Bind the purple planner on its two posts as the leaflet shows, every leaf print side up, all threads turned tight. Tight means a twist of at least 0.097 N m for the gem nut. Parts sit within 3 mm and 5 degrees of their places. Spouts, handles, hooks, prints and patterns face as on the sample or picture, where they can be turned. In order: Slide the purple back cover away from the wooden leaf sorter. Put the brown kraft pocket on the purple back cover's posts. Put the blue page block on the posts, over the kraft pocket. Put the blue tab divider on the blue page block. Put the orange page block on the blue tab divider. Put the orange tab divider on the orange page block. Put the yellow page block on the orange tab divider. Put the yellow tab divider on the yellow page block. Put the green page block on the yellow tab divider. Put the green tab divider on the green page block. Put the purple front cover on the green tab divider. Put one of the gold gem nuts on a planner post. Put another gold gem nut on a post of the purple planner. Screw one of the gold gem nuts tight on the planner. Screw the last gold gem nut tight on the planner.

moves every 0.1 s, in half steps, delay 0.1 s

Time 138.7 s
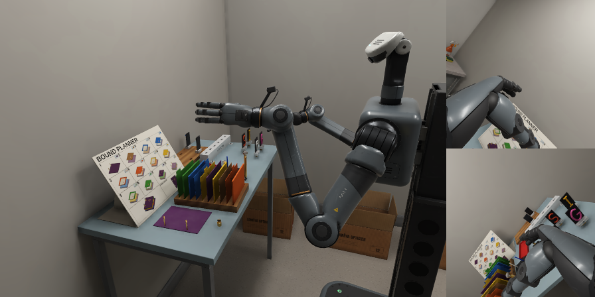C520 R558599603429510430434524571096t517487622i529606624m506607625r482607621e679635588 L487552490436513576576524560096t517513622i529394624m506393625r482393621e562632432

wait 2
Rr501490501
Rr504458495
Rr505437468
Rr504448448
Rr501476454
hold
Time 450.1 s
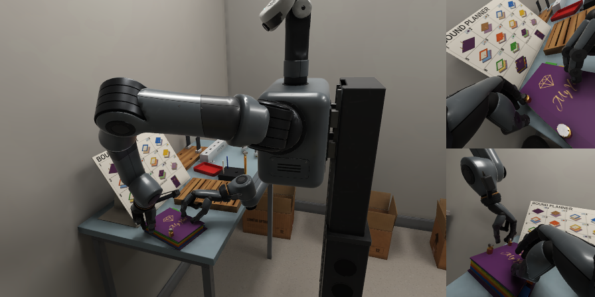C520 R460643474440573467420449531021t518528624i525565625m506565625r487540566e559605553 L427645461498600499553500415022t517472623i525433625m506434624r487459566e449526388

Rt495481501 L511502511502502496500
Rt494481501
Rt492481501
R500520502t492481500
Rt491482500 Li500501500
Rt491482500
Rt491482501 L511502511500484498500
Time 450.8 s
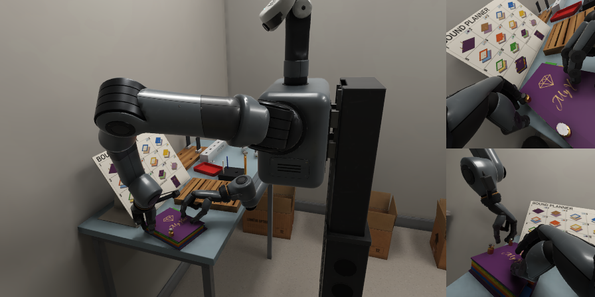C520 R459643474440573466420449532020t519528623i525565625m506565625r487540566e559606553 L427645461499600500553501415023t517473623i525432625m506434624r487460566e449527388

Rt491483501 L509502511500462498500
Rt490483501 L507502509500434496500e499552470
L503502506502408496500e495558493
Rt490484501 L499500506500394498500
L493500505500390500500
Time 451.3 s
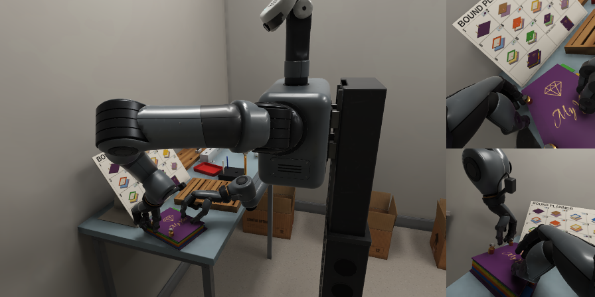C520 R460643473440573466420449532020t518529623i525565625m506565625r487540566e559606553 L429645462500600500584500446023t517473623i525434625m506434624r487460566e449536383

Rt490483501 L493502505500388500500
L496504502500388500500
Rt489484501 L496502502498388498500
L496502502498390498500
L498504502498390498500
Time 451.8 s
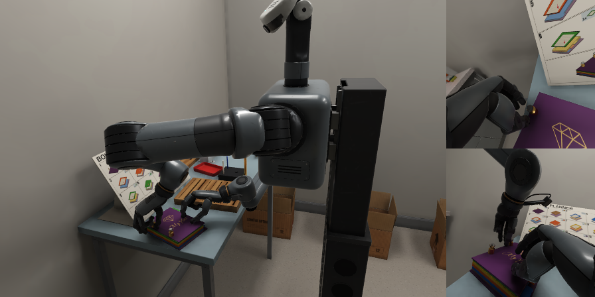C520 R460643473440573466420449532019t518529623i525565625m506565625r487540566e559607553 L428644462500600501591500542023t517473623i525434625m506434624r487460566e445550398

L498504502498390500500
L496502502500390500500t501500500
Rt489484501 L494502501500390500500e510538537
L490502503498390500500t507498501e511524535
L488504501498388500500t509497501e510524525
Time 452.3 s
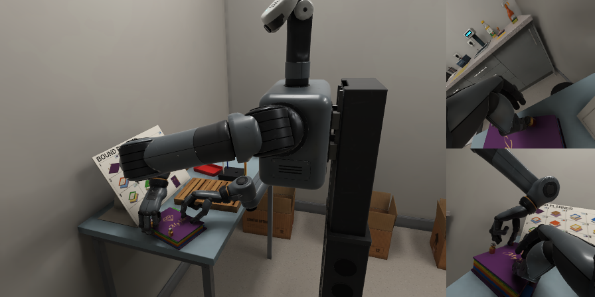C520 R460643473440572466420449532018t516531623i525565625m506565625r487540566e559607552 L429644462500600501514499599025t510475623i525434625m506434624r487460566e447562409

L486504499500386500500t512497501e509534507
Rt492480502 L482504494500386500500
Rt493479502 L483504490498388500500t514501501
Rt494478502 L483506488498386500500t512500501i500501500m500501500
R500516498t494477502 L485508488500384500500t507499501i500505500m500505500
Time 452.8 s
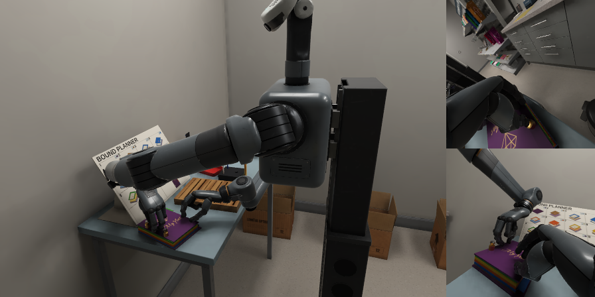C520 R459644474439572467421448532015t514533622i525565625m506565625r487540566e559606552 L430644464500600501425499566016t512466622i525434625m506434624r487460566e450570411

Rt495476502 L487510491500386498500t501502502
Rt496476502 L496502500500404496500i500505500m500505500
R500518500t498476502 L498502502500428498500t498497500i500505500m500505500
Rt498475502 L498502502502458498500t499497500i500505500m500505500
Rt499475502 L498502500502482498500t499496500i500505500m500505500
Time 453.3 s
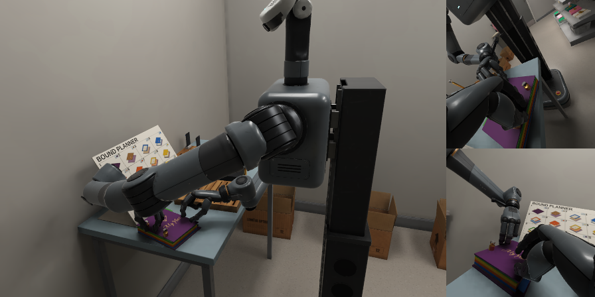C520 R459643474440573467420448531016t514532622i525565625m506565625r487540566e559606553 L428645462500600499402499481008t517465623i525440625m506440625r487460566e452576395

R500518498 L498502500i500505500m500505500
Rt499475502 L496502500500500500500t500496500i499505500m500505500
Rt499475502 Lt500496500i500505500m500504500
R501518494500500498500t499474502 L498496498t500499500i500501500m500501500
L498488498t500508500i501493500m500492500
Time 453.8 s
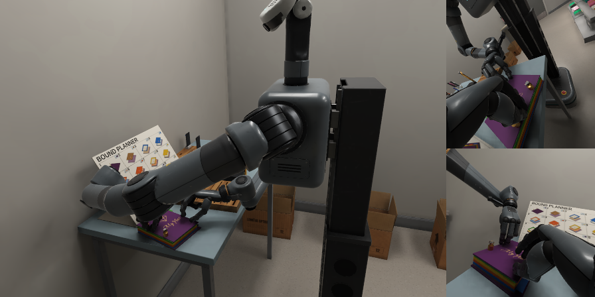C520 R459643475440573467420448532017t516531623i525565625m506565625r487540566e559606553 L428645463500600500404500474000t517460624i524446625m506448625r487460566e453577393

R503518494 L496474500t500514500i501486500m500485500
L494462503t500514500i501484500m500485500
Rt499474502 L489462511i501491500
L480470518
Rt499473502 L476478520m500499500
